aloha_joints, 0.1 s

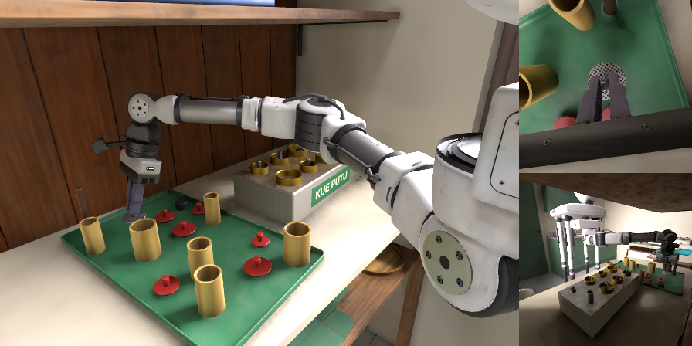R joints 23 97 -90 68 110 -80 130, 856 199 64, -2 32 -95, 100 8 0, 11. Torso joints 529. Base. Camera 154 345 420, 75 -53 -40, -59 -81 -3
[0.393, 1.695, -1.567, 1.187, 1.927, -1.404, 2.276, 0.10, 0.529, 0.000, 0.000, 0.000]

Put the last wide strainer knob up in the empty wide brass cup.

[0.525, 1.737, -1.543, 1.322, 1.963, -1.417, 2.326, 0.00, 0.529, 0.000, 0.000, 0.000]
